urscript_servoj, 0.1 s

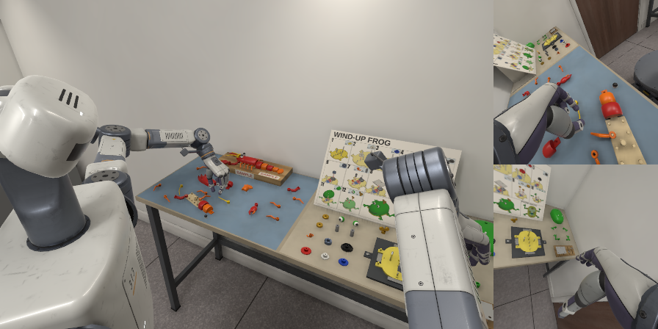R joints 94 31 -67 91 -118 94 -128, 633 -128 289, 0 0 -100, 100 0 0, 96, tips 15 -12 123, 21 106 124, 4 106 125, -13 107 122, -28 104 102. L joints 85 97 -101 78 132 -72 -79, 369 580 47, -10 -7 -99, -62 78 1, 9, tips 15 -30 124, 15 -64 125, 6 -44 75, -10 -41 66, -22 -40 59. Torso joints 602. Base. Camera 228 -386 685, 24 85 -48, 96 -29 -3
servoj([1.6328, 0.5479, -1.1688, 1.5803, -2.0610, 1.6375, -2.2271]) # right
rq_move(0) # right
set_thumb([0.015, -0.012, 0.123]) # right
set_index([0.021, 0.106, 0.124]) # right
set_middle([0.004, 0.106, 0.125]) # right
set_ring([-0.013, 0.107, 0.122]) # right
set_little([-0.028, 0.104, 0.102]) # right
servoj([1.4864, 1.6911, -1.7548, 1.3693, 2.3121, -1.2580, -1.3873]) # left
rq_move(230) # left
set_thumb([0.015, -0.030, 0.124]) # left
set_index([0.015, -0.064, 0.125]) # left
set_middle([0.006, -0.044, 0.075]) # left
set_ring([-0.010, -0.041, 0.066]) # left
set_little([-0.022, -0.040, 0.059]) # left
set_torso([0.602])
set_base([0.000, 0.000, 0.0000])

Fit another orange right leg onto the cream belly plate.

servoj([1.6364, 0.5454, -1.1678, 1.5753, -2.0591, 1.6397, -2.2298]) # right
servoj([1.4630, 1.7015, -1.7124, 1.5494, 2.1499, -0.9171, -0.8858]) # left
rq_move(229) # left
set_thumb([0.015, -0.029, 0.124]) # left
set_index([0.015, -0.065, 0.125]) # left
set_ring([-0.010, -0.040, 0.065]) # left
set_little([-0.021, -0.039, 0.059]) # left
set_torso([0.599])
set_base([0.000, 0.000, 0.0002])
